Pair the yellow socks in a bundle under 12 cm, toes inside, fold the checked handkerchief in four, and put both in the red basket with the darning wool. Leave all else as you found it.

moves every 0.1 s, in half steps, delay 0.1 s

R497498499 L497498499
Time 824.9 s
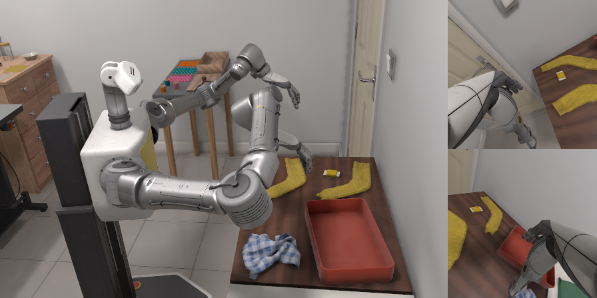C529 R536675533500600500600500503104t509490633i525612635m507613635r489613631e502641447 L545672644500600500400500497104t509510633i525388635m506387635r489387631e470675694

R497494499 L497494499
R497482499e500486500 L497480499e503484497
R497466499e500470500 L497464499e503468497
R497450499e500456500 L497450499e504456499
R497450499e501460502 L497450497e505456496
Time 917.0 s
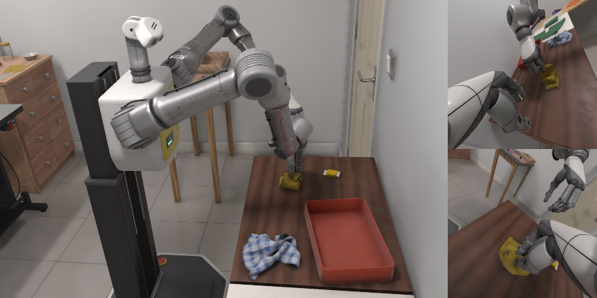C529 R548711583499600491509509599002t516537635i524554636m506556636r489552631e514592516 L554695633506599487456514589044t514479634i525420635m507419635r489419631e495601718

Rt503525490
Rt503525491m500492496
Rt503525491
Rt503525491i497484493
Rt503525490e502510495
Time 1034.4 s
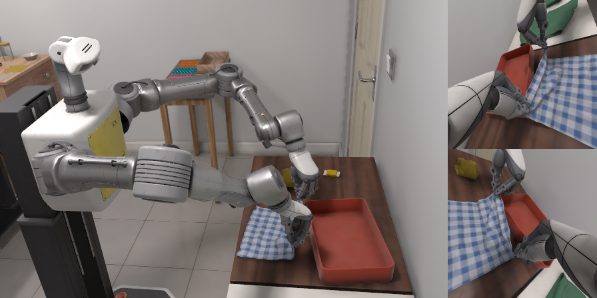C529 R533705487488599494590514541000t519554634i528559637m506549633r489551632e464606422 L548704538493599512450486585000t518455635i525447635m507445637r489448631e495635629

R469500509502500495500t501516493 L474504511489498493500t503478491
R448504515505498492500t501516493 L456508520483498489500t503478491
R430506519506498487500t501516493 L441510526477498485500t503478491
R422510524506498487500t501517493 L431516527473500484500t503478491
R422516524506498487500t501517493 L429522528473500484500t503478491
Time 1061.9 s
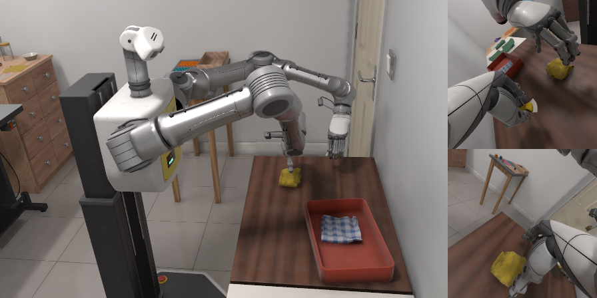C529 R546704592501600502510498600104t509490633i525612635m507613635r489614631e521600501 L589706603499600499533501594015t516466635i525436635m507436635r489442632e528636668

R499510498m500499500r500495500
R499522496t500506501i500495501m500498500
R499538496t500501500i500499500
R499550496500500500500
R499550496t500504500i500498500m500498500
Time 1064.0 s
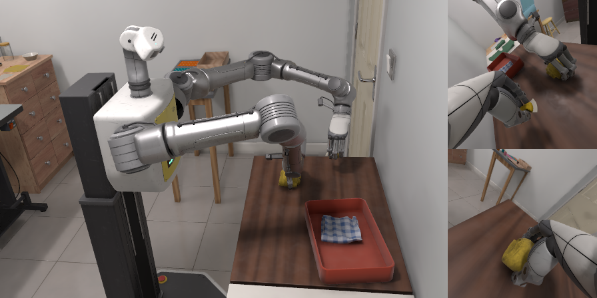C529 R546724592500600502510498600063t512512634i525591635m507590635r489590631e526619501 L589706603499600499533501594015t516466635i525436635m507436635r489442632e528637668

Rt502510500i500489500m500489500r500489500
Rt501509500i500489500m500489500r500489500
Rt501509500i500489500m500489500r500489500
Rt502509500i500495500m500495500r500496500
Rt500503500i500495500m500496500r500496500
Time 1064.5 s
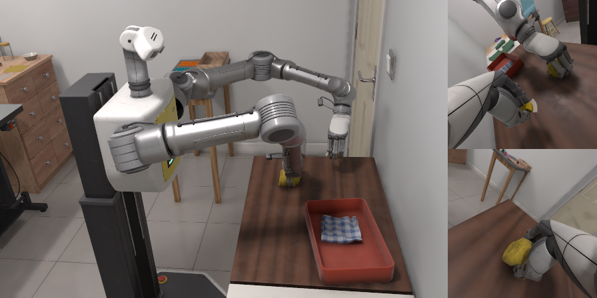C529 R546724592500600502510498600032t514525634i525574636m507573635r489573631e526619501 L589706603499600499533501594015t516466635i525436635m507436635r489442632e528637668

Rt501503500
Rt500501500i500498500m500499500r500496500
Rt500506499i500496499m500498499r500494500
Rt501507499m500498499
Rt500506499
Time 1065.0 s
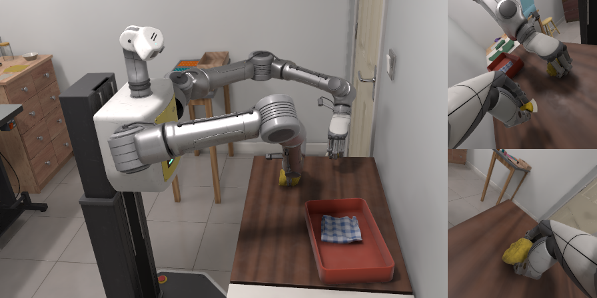C529 R546724592500600502510498600024t515530634i525570635m507571635r489568631e526619501 L589706603499600499533501594015t516466635i525436635m507436635r489442632e528637668

Rt500504499i500498500m500498500r500498500
Rt500503499
Rt500503499m500498500r500498500
Rt500502500i500498500
Rt499500500i500499500
Rr500499500
Rr500498500
hold
Rt500500501r500499500
hold
R497496499
R499486498t500501500r500499500
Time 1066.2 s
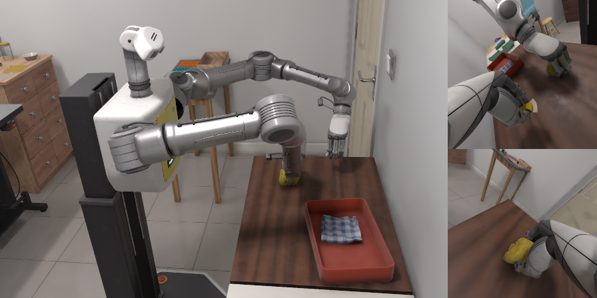C529 R546724592500600502510498600020t515532634i525567635m507568635r489563631e526619501 L589706603499600499533501594015t516466635i525436635m507436635r489442632e528636668

R499470498i500499500m500499501
R497444497
R495424498m500499500r500499500
R497414499i500499500m500498500r500498500
R497418499t500502500
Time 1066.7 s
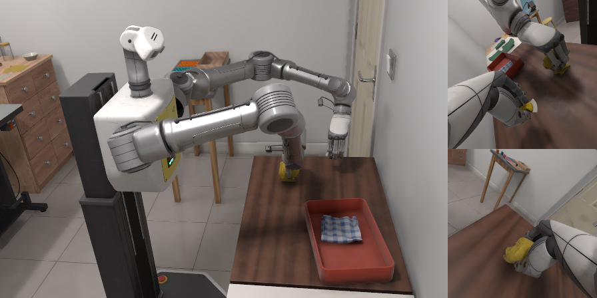C529 R546714592501600502510498600019t515532634i525567635m507567636r489562631e524610501 L589706603499600499533501594015t516466635i525436635m507436635r489442632e528636668

R497434499m500499500
R499454498i500499500
R499478498i500498500m500499500r500499500
R497492499t500502500
Rm500498500
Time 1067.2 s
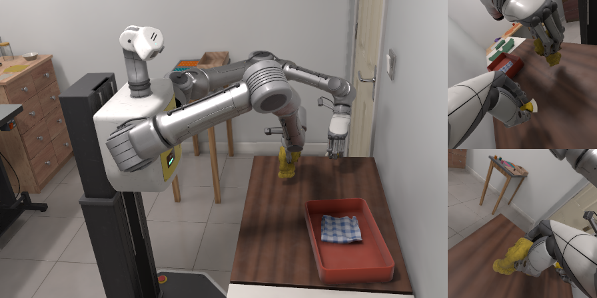C529 R546700592501600502510498600017t516533635i525566636m506566636r489561631e520597501 L589706603499600499533501594015t516466635i525436635m507436635r489442632e528637668

Ri500499500r500498500
Rt500503499i500498499
Rm500498499
Ri500498500
hold
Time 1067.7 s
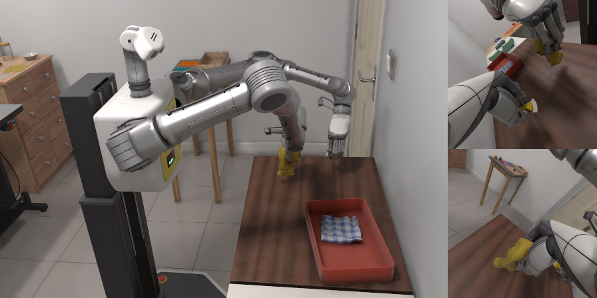C529 R546700592500600502510498600013t516534634i525563635m507564636r489559632e520597501 L589706603499600499533501594015t516466635i525436635m507436635r489442632e528637668

Rm500499500
hold
hold
hold
Rr500499500
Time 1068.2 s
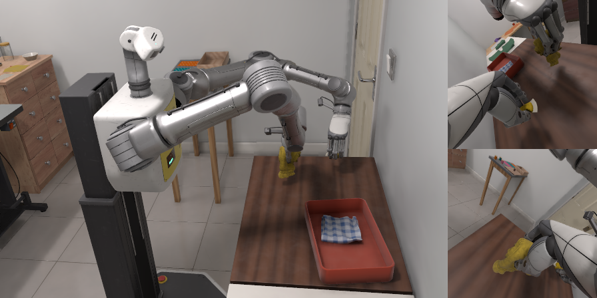C529 R546700592500600502510498600013t516534634i525563636m507563635r489559632e520597501 L589706603499600499533501594015t516466635i525436635m507436635r489442632e528637668

hold
hold
hold
hold
hold
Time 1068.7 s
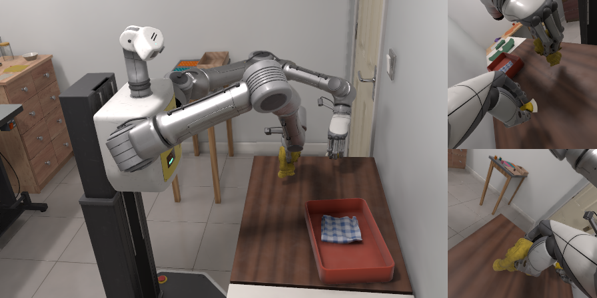C529 R546700592500600502510498600013t516534634i525563636m507563635r489558632e520597501 L589706603499600499533501594015t516466635i525436635m507436635r489442632e528637668

hold
hold
hold
hold
hold
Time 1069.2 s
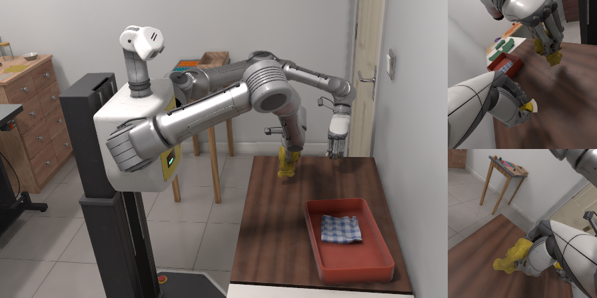C529 R546700592500600502510498600013t516534634i525563636m507563635r489558632e520597501 L589706603499600499533501594015t516466635i525436635m507436635r489442632e528637668

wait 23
R505494483
R512490464
R522486432
R529482409500498500500
R535478396
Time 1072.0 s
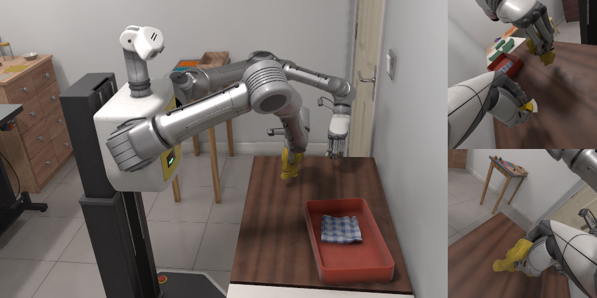C529 R549698585501600502510498600013t516534634i525563636m507563635r489558632e519595496 L589706603499600499533501594015t516466635i525436635m507436635r489442632e528637668

R538476395501498502500
R538476395
R538478393500498500500e487500428
R538482393502498499500e486504433
R539486390500498500500e486508439 L497498497
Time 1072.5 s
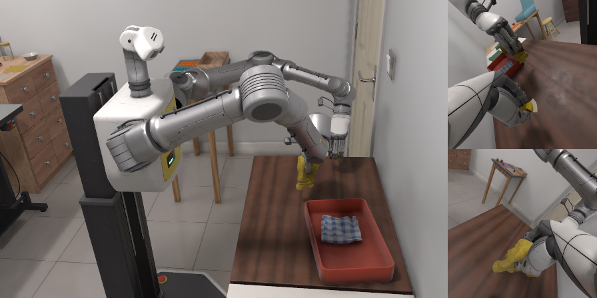C529 R558693559500600503508497600013t516534634i525563636m507563635r489558632e515593476 L589706603499600499533501594015t516466635i525436635m507436635r489442632e528636668

R539490390e486510450 L493496486498498501500
R540494392500498500500 L487492475498494501500
R538500393e491532446 L480490463498492501500
R538504393e493550439 L478488457497492499500
R539506390e493560439 L479488452497492499500
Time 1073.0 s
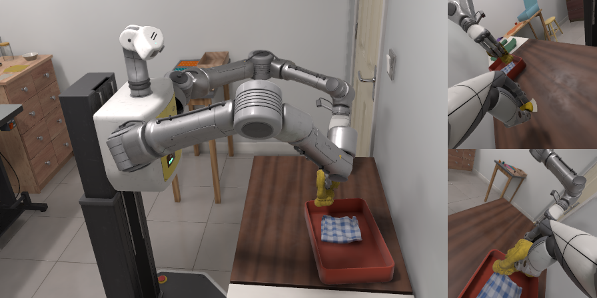C529 R569691531501600504506496600013t516534634i525563636m507563635r489558632e511596460 L587705599499600498530502595015t516466635i525436635m507436635r489442632e527636669

R538510388498498501500e494554453 L479488452498492501500
R538510393e497556463 L479488452498492501500
R537514397e500558470 L477488455498492501500
R532530407e507558483 L477488455497490499500
R524546425 L477488455497490499500
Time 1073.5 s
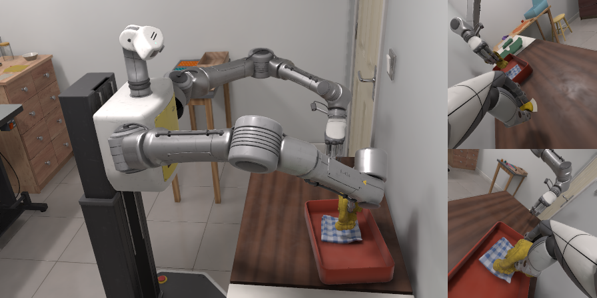C529 R579694504500600504505496600013t516534634i525563636m507563635r489558632e509609447 L582703587499600496523504597015t516466635i525436635m507436635r489442632e528634668

R511564454 L477488455498492501500
R503574473 L479490454498492501500
R499568479 L479490454496492499500
R497552475 L477488455496492499500
R497536469 L477488455498492501500
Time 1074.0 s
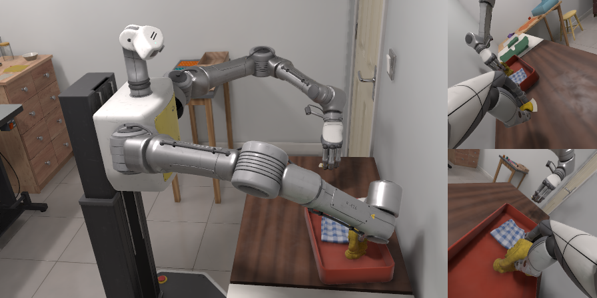C529 R583710491500600504505496600013t516534634i525563636m507563635r489558632e510622445 L577700575499600495515505599015t516466635i525436635m507436635r489442632e529632667

R496526465 L477488453498492501500e512492481
R497526467 L477488455498490501500e512490481
R497528474 L477488455497490499500e509488484
R498530482 L477490455497492499500e510492481
R498526490 L478490457497492499500e515494476
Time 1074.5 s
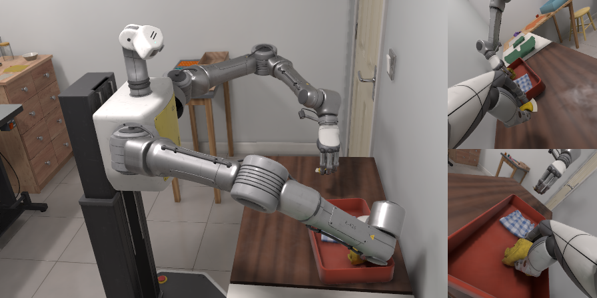C529 R583719483500600504505496600013t516534634i525563636m507563635r489558632e510629443 L572698563500600493507507600015t516466635i525436635m507436635r489442632e531629663

R498516494 L481490460498492501500e510494481
L485490469498494501500e510496481
L489496483e508502487
L495496493
hold
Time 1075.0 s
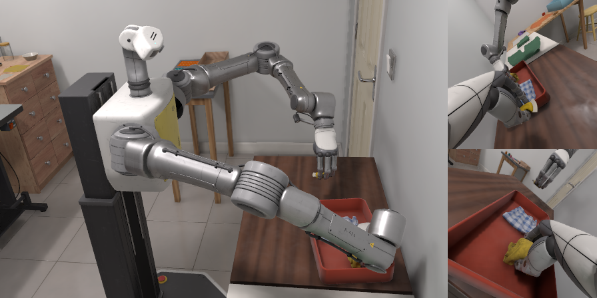C529 R583722482500600504505496600013t516535634i525563636m507563635r489558632e510632443 L568696554500600492502508600015t516466635i525436635m507436635r489442632e533626660

hold
hold
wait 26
R496496501
R496492501t500498500i500503500m500503500r500504500
R498492501t498489501i500514501m500514501r500514501
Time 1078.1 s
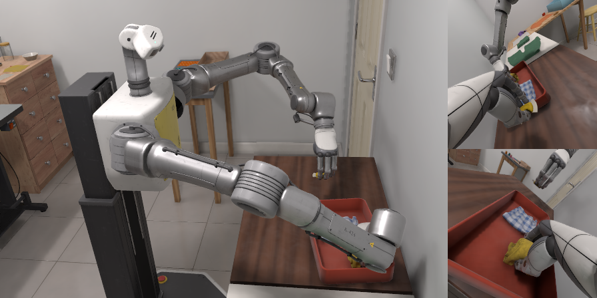C529 R583722482500600503505497600013t516534634i525563636m507563635r489558632e510632443 L568696554500600492502508600015t516466635i525436635m507436635r489442632e533627660

Rt497480500i500524500m500523500r500525500
R498496501t497481500i500522500m500518500r500527499
Rt498488499m500513499
hold
hold
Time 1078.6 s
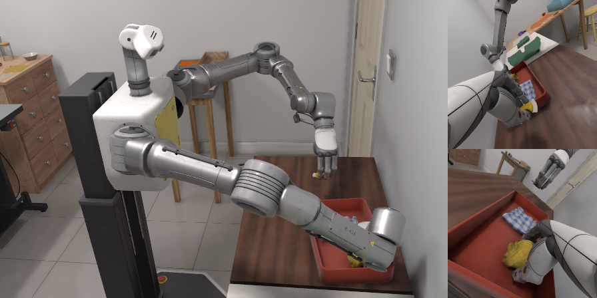C529 R583721482500600503505497600059t512513634i525589636m507587635r489589631e510631443 L568696554500600492502508600015t516466635i525436635m507436635r489442632e533626660

R498496501
hold
hold
R496496499
hold
hold
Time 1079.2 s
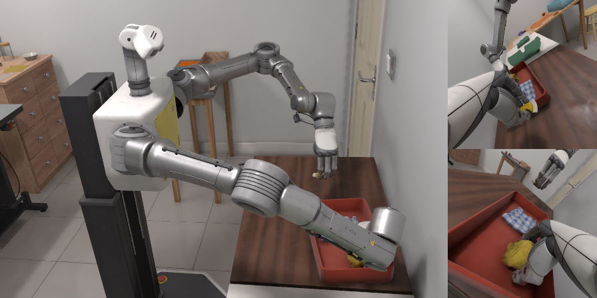C529 R583721482500600503505497600061t512513634i525589636m507589635r489590631e510631443 L568696554500600492502508600015t516466635i525436635m507436635r489442632e533626660

hold
R498496501t500499500i500501499m500501500
Rt499496500i500504500m500504500r500504500
R498490501m500504500
R498476501
R498456501
R496442501t500499500
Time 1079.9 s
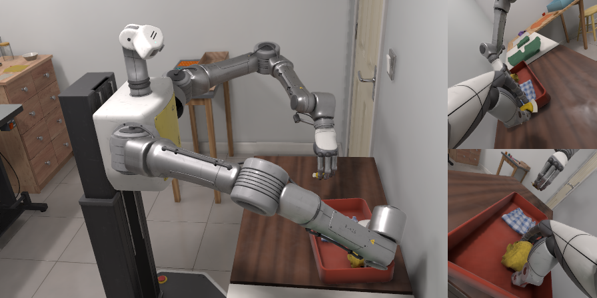C529 R583719482500600503505497600068t512509634i525593636m507593635r489594631e509630443 L568696554500600492502508600015t516466635i525436635m507436635r489442632e533626660

R496432499
R491418493
R481408483502504499500e471454474
R461420457504512499500e449460448
R441446432504518501500
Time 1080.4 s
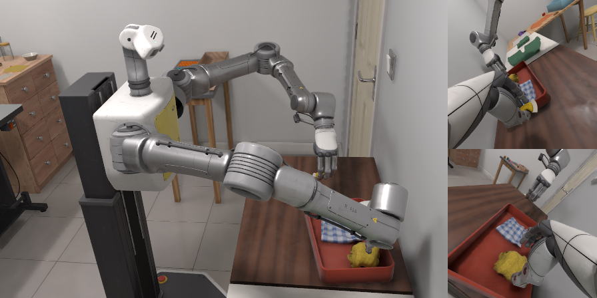C529 R581701480501600503506496600069t512508634i525593636m507593635r489594631e505617439 L568696554500600492502508600015t516466635i525436635m507436635r489442632e533627660

R430466417506522500500
R425476417506524500500
R425478417506524500500 L498500501
R425478417506522500500
R427478416506522500500
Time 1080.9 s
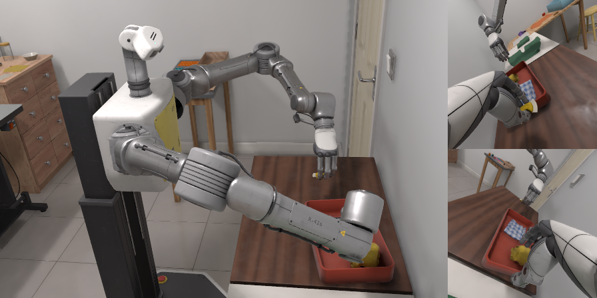C529 R565691461503600508525492597069t512508634i525593636m507593635r489594631e482610420 L568696554500600492502508600015t516466635i525436635m507436635r489442632e533627660

R426480418504522501500
R428480420504522501500
R432480425504522499500
R447484441504516499500
R465488462503510501500
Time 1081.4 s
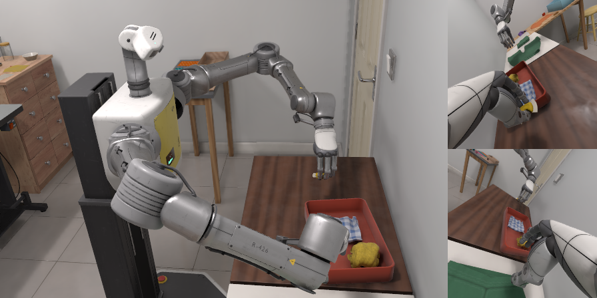C529 R547686440506599511543487589069t512508634i525593636m507593635r489594631e456608409 L568696554500600492502508600015t516466635i525436635m507436635r489442632e533627660

R484494485
hold
R499498503500500500500
hold
L497498499
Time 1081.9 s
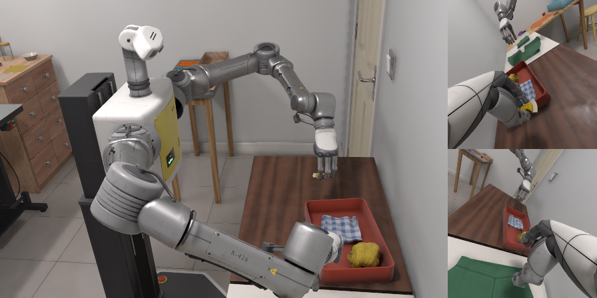C529 R543685435507599512547486587069t512508634i525593636m507593635r489594631e450608407 L568696554500600492502508600015t516466635i525436635m507436635r489442632e533627660

L497498486
L497500467
L494502436e528502443
L492504407e536502419
L493504392502500499500
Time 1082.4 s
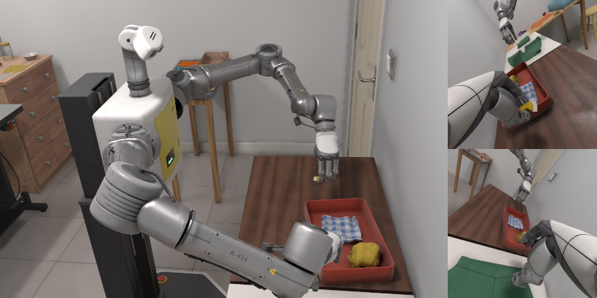C529 R542685435507599512547486587069t512508634i525593636m507593635r489594631e450607407 L568696547499600492502508600015t516466635i525436635m507436635r489442632e536627654

L491506388
L492504390501498497500
L490504391e523508394
L491504388e517506389
L491504388499500498500
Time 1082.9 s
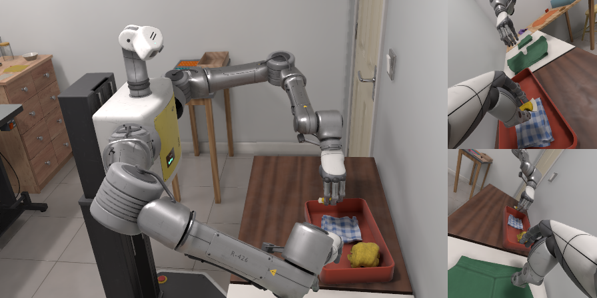C529 R542685435507599512547486587069t512508634i525593636m507593635r489594631e450608407 L566698519499600494501506600015t516466635i525436635m507436635r489442632e544629629

L491508388502500499500
L492514396
L493530417
L495548446e493538434
L497564475e494544460
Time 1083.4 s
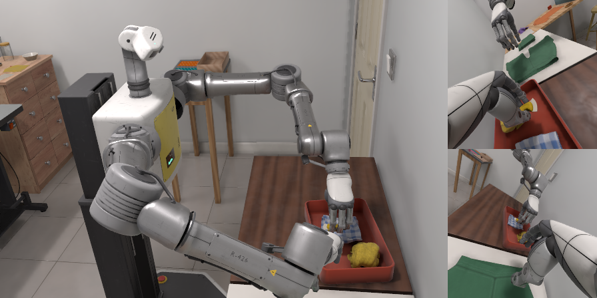C529 R542685434507599513547486587069t512508634i525593636m507593635r489594631e450608407 L565704490499600496501504600015t516466635i525436635m507436635r489442632e544635600

L498568494e494546479
L499560503
L498552505499500498500
L497540503
L496530501
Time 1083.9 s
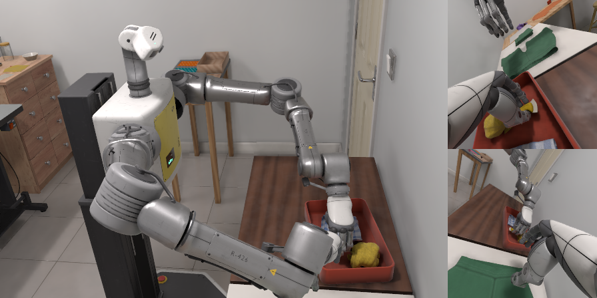C529 R542685435507599513547486587069t512508634i525593636m507593635r489594631e450607407 L565718488499600495501505600015t516466635i525436635m507436635r489442632e543643597

L499516503t500502500i500496501m500496501r500494500
Lt499509500i500488501m500488501r500483501
Lt498513499i500483500m500484500r500480500
Lt498513499m500487499r500487499
Lt498511499r500490499
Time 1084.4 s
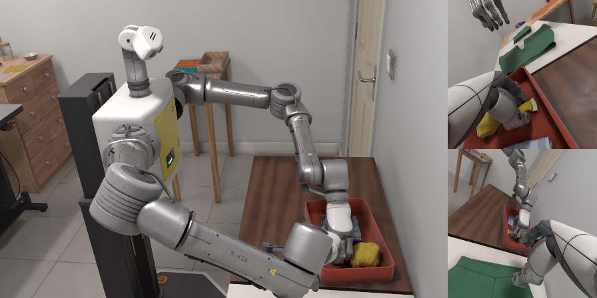C529 R542685435507599513547486587069t512508634i525593636m507593635r489594631e450607407 L565722488500600495501505600032t515473634i525425636m507425636r489427632e543646596

Lt499508500
Li500499500
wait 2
Lt500500501
hold
Lt500499500
Lt500498500
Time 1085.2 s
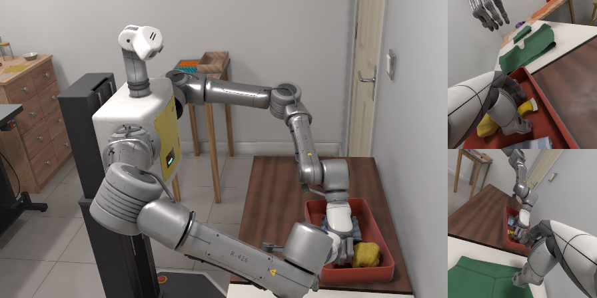C529 R542685435507599513547486587069t512508634i525593636m507593635r489594631e450607407 L565722488500600495501505600050t513483634i525418635m507418635r489417631e543646596

L498490501
L498474501t500498500
L498448501t500498500
L497424503t500499500i500499500m500499500e505454507
L493412511500498500500t500503500i500496500m500495500r500496500e505442515
L490412525498496501500t499507500i500492500m500492500r500492500e507442531
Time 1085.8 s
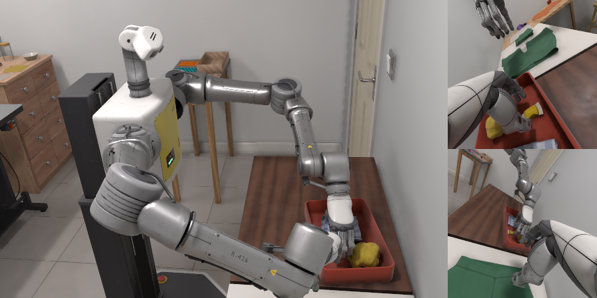C529 R543685434507599513547486587069t512508634i525593636m507593635r489594631e450607407 L565713488500600495501505600048t513481634i525418635m507418635r489417631e544640598

L484426549497492499500t498510500i500490500m499490500r500490500
L475444577496486499500
L468462599496482499500m500496500r500496500
L464474607496480501500
L464478607496480501500
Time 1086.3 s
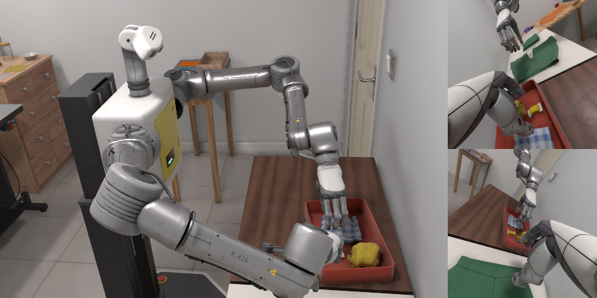C529 R542685435507599513547486587069t512508634i525593636m507593635r489594631e450607407 L560697502502600492492508599068t512491634i525407635m506407635r489406631e545628617

L463480605496480499500
L463478605496480499500
L464478607494480500500
L464478607494480502500
L464480607496480501500
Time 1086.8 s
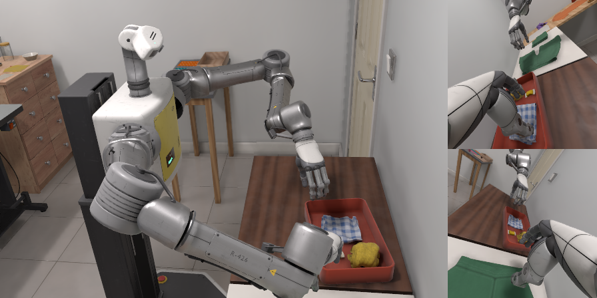C529 R542685435507599513547486587069t512508634i525593636m507593635r489594631e450607407 L551690531505599487473514595069t512492634i525407635m507406635r488406631e536632653

L465480604497482499500e446494598
L467480601496482499500e439488595
L471484585496484501500e444488580
L478488563498488501500
L488494536
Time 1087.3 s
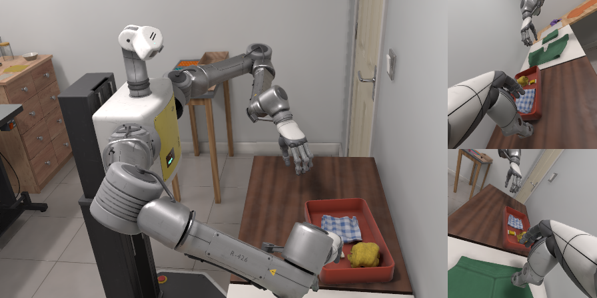C529 R542685435507599513547486587069t512508634i525593636m507593635r489594631e450608407 L544685553508598484459518590069t512492634i525407635m507406635r488406631e524631672

hold
hold
hold
hold
hold
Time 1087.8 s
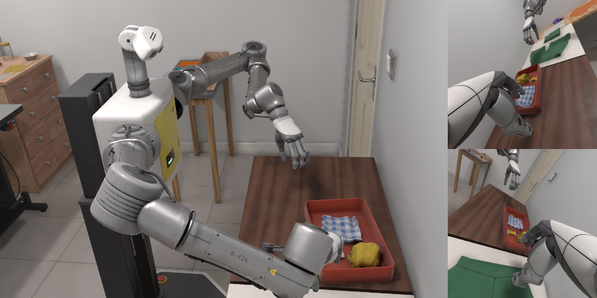C529 R542685435507599513547486587069t512508634i525593636m507593635r489594631e450608407 L542685558508598485457517589069t512492634i525407635m507406635r488406631e521630676

hold
L499500504
hold
hold
hold
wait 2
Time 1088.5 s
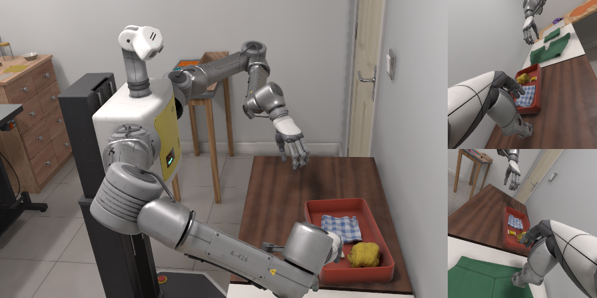C529 R542685435507599513547486587069t512508634i525593636m507593635r489594631e450608407 L543685558508598485457517589069t512492634i525407635m507406635r488406631e521630676

hold
hold
hold
hold
hold
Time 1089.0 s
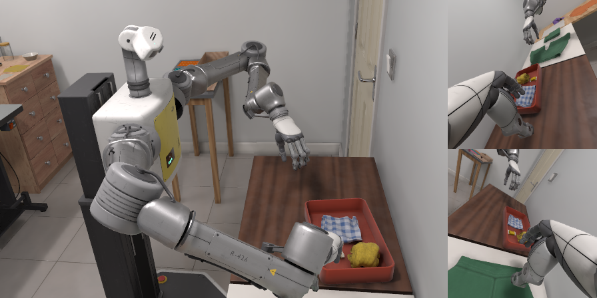C529 R542685435507599513547486587069t512508634i525593636m507593635r489594631e450608407 L543685558508598485457517589069t512492634i525407635m507406635r488406631e521630676

done
